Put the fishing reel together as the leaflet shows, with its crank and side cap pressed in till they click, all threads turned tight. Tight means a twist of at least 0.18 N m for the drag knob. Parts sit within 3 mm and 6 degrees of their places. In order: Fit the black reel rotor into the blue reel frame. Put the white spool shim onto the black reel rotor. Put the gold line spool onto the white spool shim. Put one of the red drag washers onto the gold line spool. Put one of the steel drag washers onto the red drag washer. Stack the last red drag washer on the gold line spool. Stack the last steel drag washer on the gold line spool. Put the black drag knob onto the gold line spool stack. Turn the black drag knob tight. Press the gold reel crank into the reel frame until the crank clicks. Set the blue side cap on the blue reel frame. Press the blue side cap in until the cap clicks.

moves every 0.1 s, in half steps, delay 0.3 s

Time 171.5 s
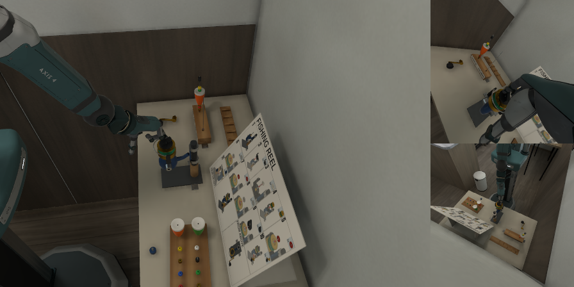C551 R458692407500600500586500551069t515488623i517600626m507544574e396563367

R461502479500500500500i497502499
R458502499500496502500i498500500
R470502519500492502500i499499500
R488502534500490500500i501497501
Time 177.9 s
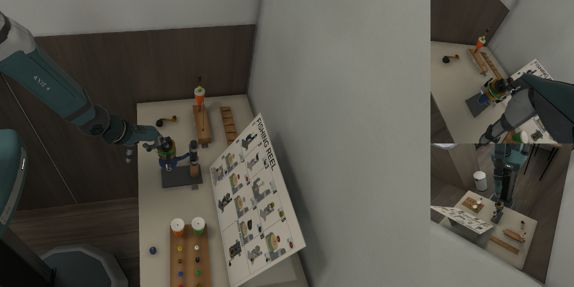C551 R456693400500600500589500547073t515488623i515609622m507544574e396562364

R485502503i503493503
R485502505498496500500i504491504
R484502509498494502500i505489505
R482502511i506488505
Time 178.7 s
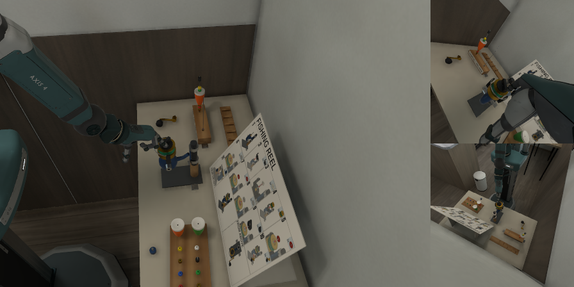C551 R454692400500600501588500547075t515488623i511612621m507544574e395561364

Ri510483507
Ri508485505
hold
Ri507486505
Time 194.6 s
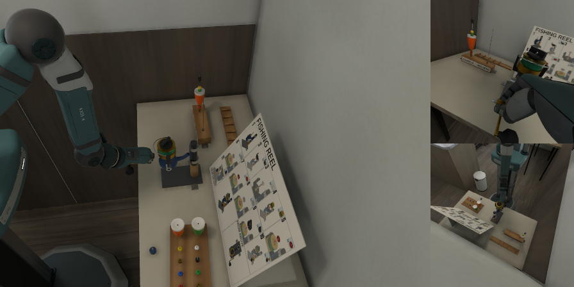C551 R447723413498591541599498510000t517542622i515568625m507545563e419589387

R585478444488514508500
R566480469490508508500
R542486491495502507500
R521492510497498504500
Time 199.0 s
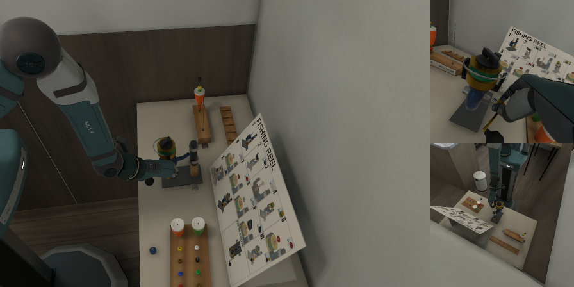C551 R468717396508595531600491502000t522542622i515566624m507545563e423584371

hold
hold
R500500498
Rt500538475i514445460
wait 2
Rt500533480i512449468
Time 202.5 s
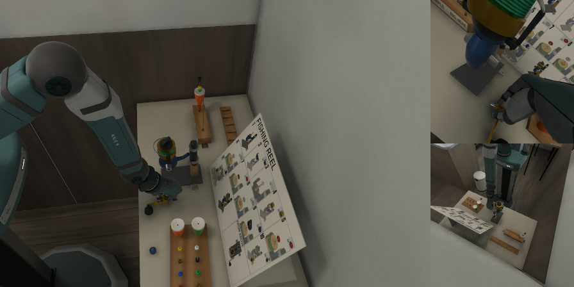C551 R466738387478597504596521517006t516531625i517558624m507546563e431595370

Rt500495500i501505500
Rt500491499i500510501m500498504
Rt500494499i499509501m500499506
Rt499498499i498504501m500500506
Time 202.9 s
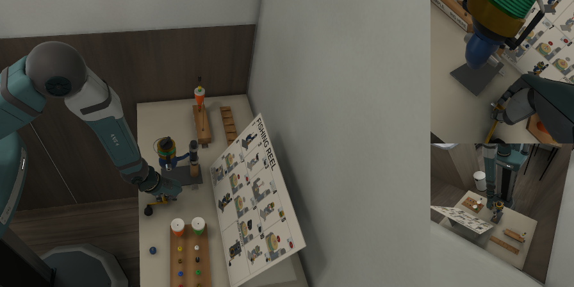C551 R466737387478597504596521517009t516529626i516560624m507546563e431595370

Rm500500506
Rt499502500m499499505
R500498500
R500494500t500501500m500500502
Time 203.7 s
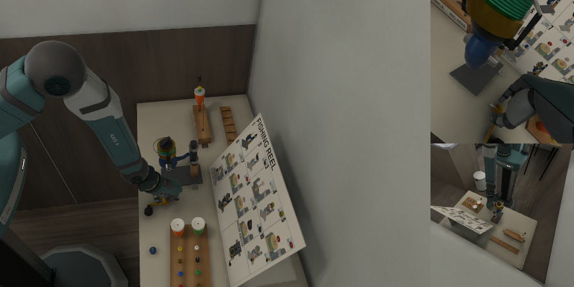C551 R466737387478597504596521517017t515524625i515569626m506543573e431594370

R496478487520526479500
R496484487518522481500
R496492489512514488500
R497496495507508493500
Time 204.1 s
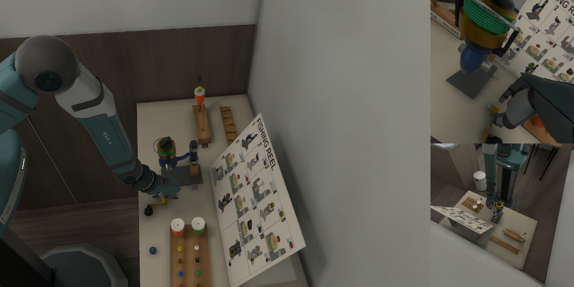C551 R466732386485598512599514509017t515524624i515569626m506543574e429590368

hold
hold
hold
R502510500
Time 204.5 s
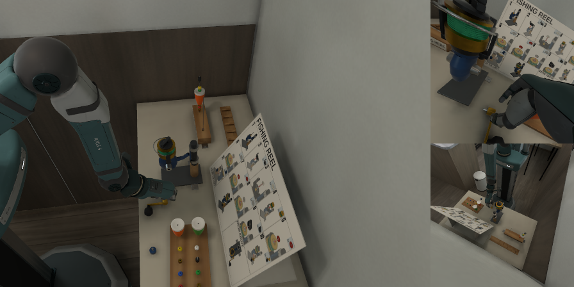C551 R466729385497597523600503498017t515524624i515569626m506543574e429590367

R502522502
R501530504
R501534506500498500500
R499530506
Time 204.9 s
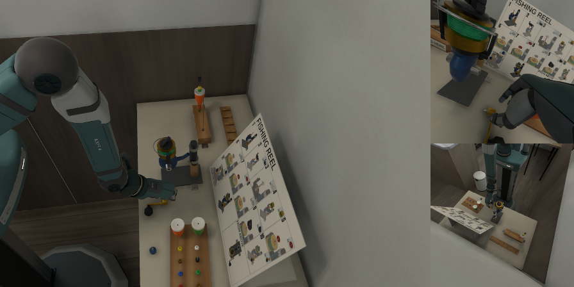C551 R466730385497597523600503498017t515524624i515569626m506543574e430591367

R499520504
R500510502
hold
hold
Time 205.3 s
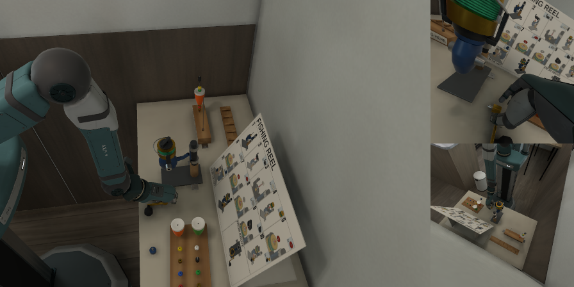C551 R466737386497597523600503499017t515524624i515569626m506543574e433598369

hold
Rt500505500i500494500
hold
Rt500505500i500493500
Rt500505500i501493500
Rt500504500i501493500
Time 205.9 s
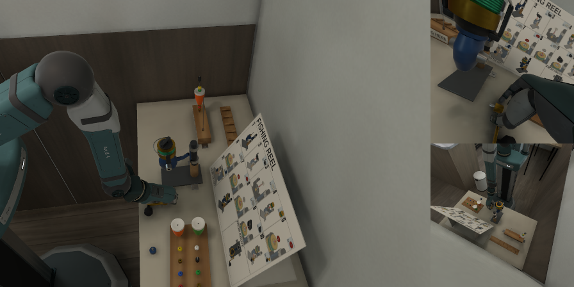C551 R466738386497597523600503499017t515524624i515569626m506543574e434599369

Rt500505500i501497500
Rt501517495i503482493m500500498
Rt504533485i507466482m500500497
Rt506544474i509456470m500500497
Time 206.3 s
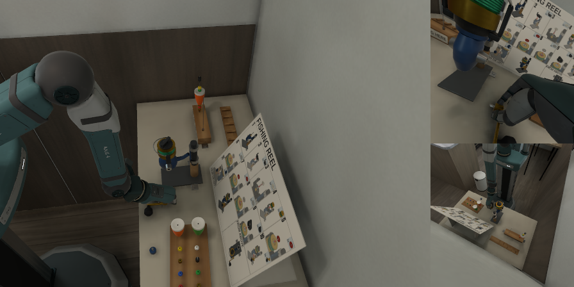C551 R466738386497597523600503499007t515530625i516561626m506543574e434599369

Ri509458471m500500497
Rt506545474i510456471m500500497
Ri510456470m500500497
R500490500t507543475m500500497
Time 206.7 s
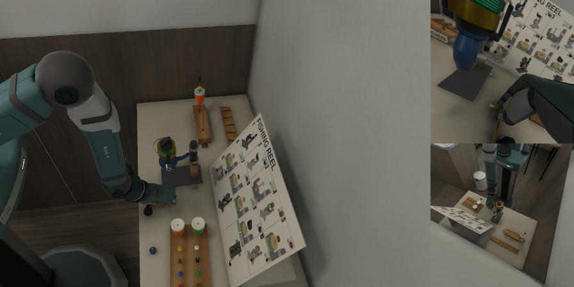C551 R466738386497597523600503499003t515533624i516558626m506544572e434599369

R500474500
R504448503502502500500m500500497
R512422510504504501500
R517416519506506501500m500500497
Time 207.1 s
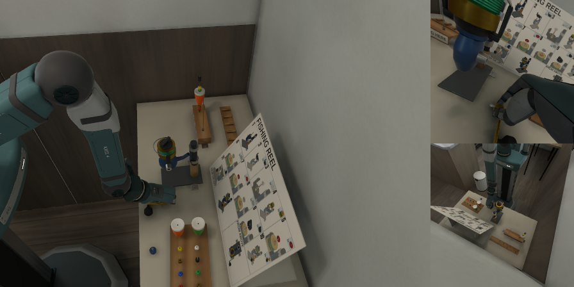C551 R466737386497597523600503499003t515534624i516559626m506544568e434598369

R517430529508506501500
R512456535506502501500
R504480537502496500500m500501498
R499494530502494500500
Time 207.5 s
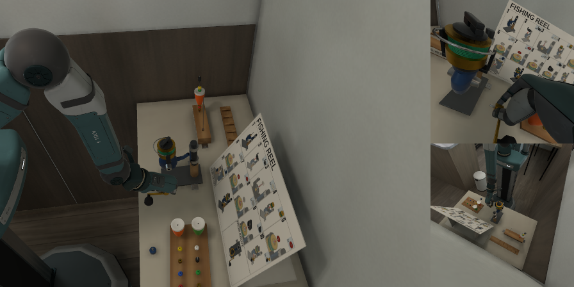C551 R468723389497596526600504496003t515534624i516559626m506544565e425585367

hold
hold
hold
R500500502500500498500
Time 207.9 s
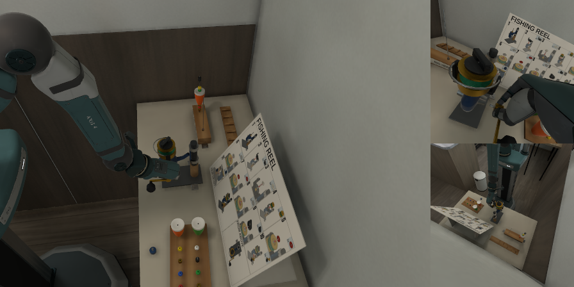C551 R469717396497596529600504498003t515534624i516559626m506545563e421581369

R501500504501500496500
R501500504503500494500
R503500505503500494500
R501502504503500494500
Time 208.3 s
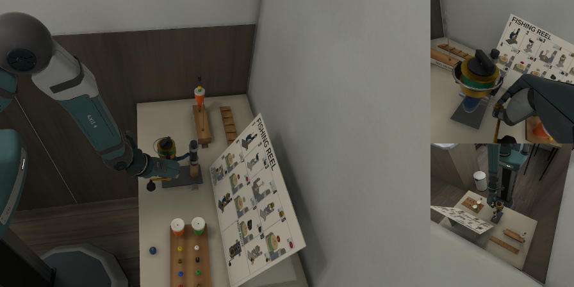C551 R469717396497595530600504498003t515534624i516559626m506545563e421581370

R501500504
R501500504
R501500504
R499500504
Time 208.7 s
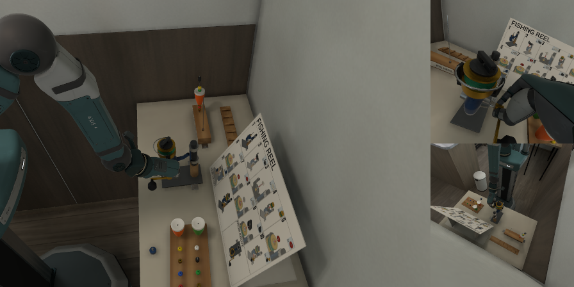C551 R470717397500595531600500498003t515534624i516559626m506545563e422583370

R499500506
R499500506502500498500
R499500508
R498500510
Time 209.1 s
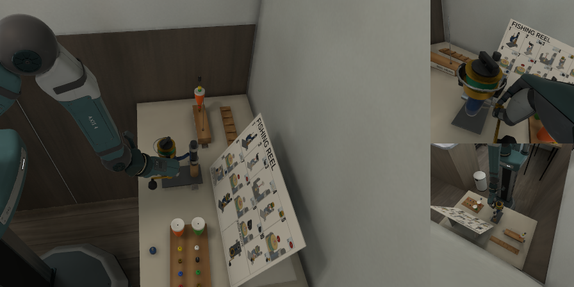C551 R470717398501595532600499498003t515534624i516559626m506545563e422583371

R498500510
R499500508500500502500
hold
R500502502500500500500
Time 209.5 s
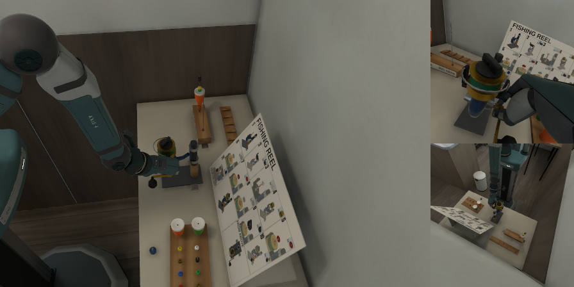C551 R470717400502594533600499499003t515534624i516559626m506545563e422583372

hold
hold
Rt509543475i510456471m499497508
Rm499500511
Rm500500511
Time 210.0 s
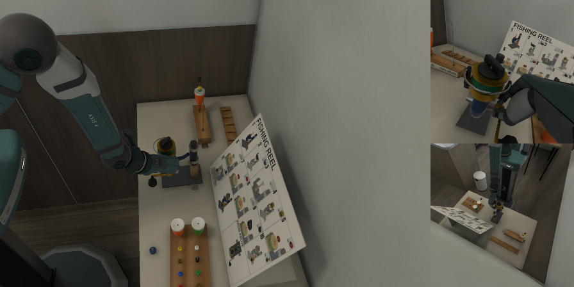C551 R470717401501594534600499499003t514534624i516559626m506545563e422583372

Rm500499509
Rm500498507
Rm500498507
Rm500498507
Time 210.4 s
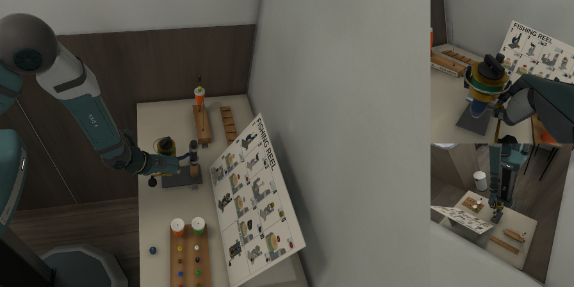C551 R470717401501594534600499499002t515534624i516559626m506544574e422583372

Rm500498507
hold
hold
Rm500500508
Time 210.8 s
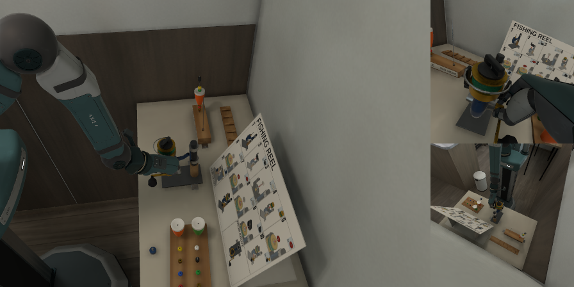C551 R470717401501594533600499499001t515534624i516559626m506540584e422583372

hold
Rm500500508
Rm499500507
Rm499500507
Rm500501507
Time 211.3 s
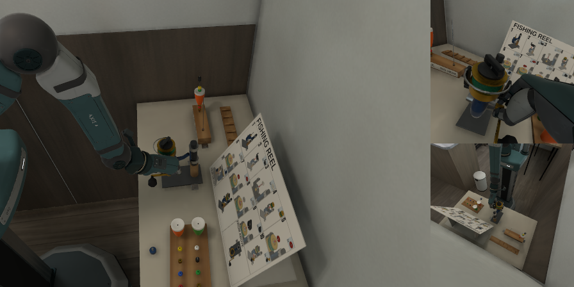C551 R470717401501594533600500499000t515534624i516559626m506539593e422583372

Rm500501507
hold
hold
hold
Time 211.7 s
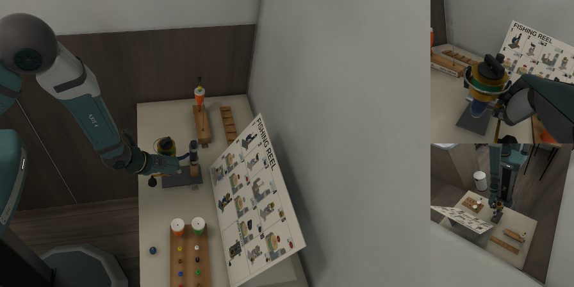C551 R470717401501594533600500499000t515534624i516559626m505539601e422583372

hold
R501502504
R501502504500500502500
R501502506
hold
R500502510502500500500
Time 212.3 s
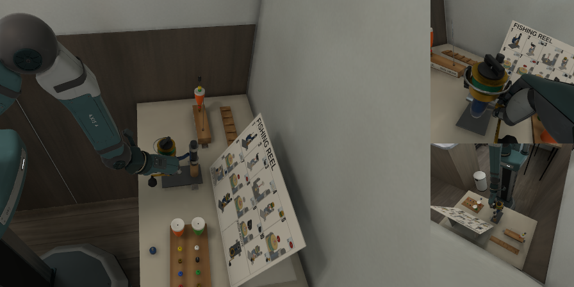C551 R470717401501594533600500499001t515534624i516559626m505540606e422583372

R500502514
R499502518
R498504520502500500500
R499504518
hold
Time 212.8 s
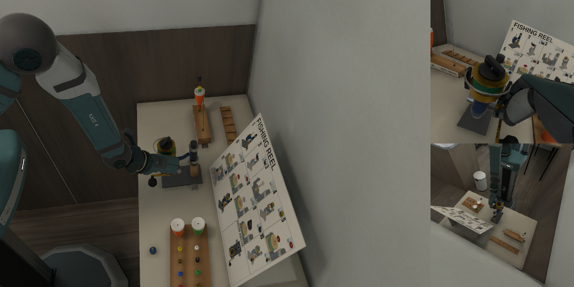C551 R470717401500594534600501499001t513534624i516559626m505541606e421583372

R500504510
R502504502498500500500
R503504496
R502504490498500500500
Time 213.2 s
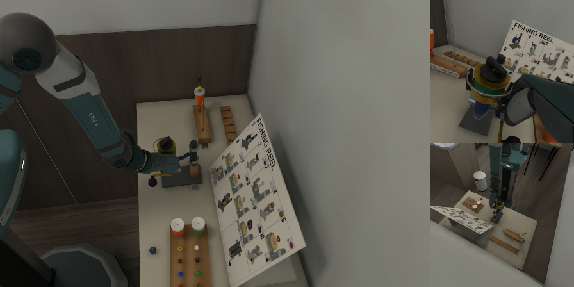C551 R470717402500594535600501498001t510535623i516559626m505542607e421583373

R501502492498500500500
R501502494
hold
R503502496
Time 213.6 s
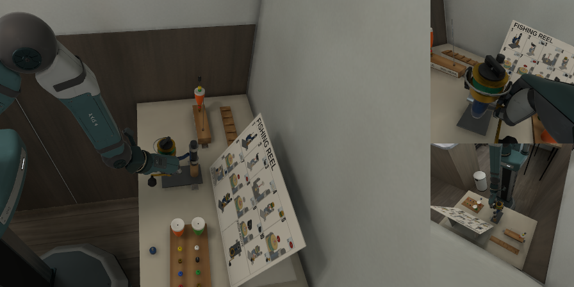C551 R470717401500594533600500499001t513534624i516559626m505542607e421583372

R502502498
hold
R502502500
hold
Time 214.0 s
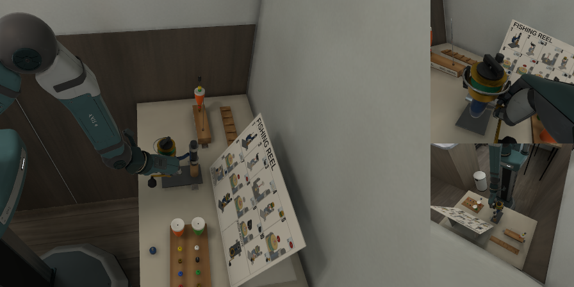C551 R470717400500594533600500498001t513534624i516559626m505541607e421583372

R502502502
R501502504
hold
R502504502500500500500
R502504502
R501504506
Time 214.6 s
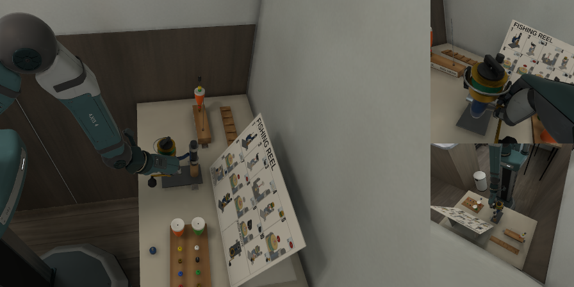C551 R470717401500594533600500499001t513534624i516559626m505541607e421583372

R500504512502500500500
R500504514
R499504518502500500500
R498504520
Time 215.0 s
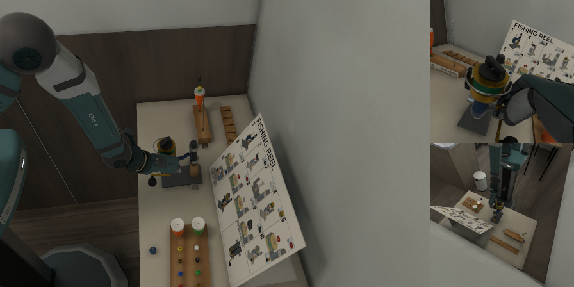C551 R470717401500594534600500499001t513534624i516559626m505541607e421583372

R498504522502498500500
hold
R499506516
R501506506500500500500
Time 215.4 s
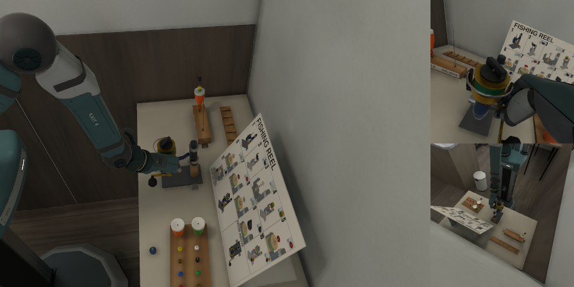C551 R470717402500594535600501498001t510535623i516559626m505543607e421583373

R503506496498500500500
R502506490496500499500
R502506486
R502506486
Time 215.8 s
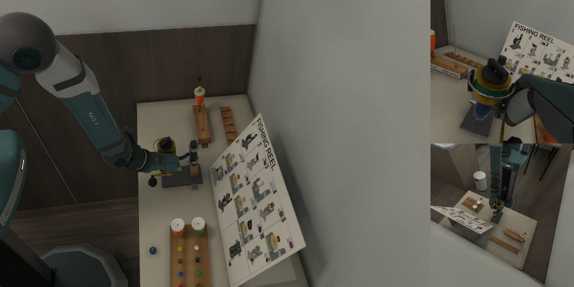C551 R470716403500594535600501498001t509535623i516558625m505543607e421583373

R502506490
R501508496498500502500
hold
R498516502m500502507
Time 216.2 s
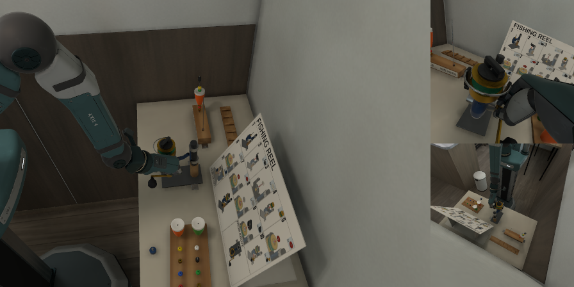C551 R470716401501594533600500498000t514535623i517554624m505542607e421583372

R498516502
Ri508466474m500503507
R497516504500500502500m500503505
hold
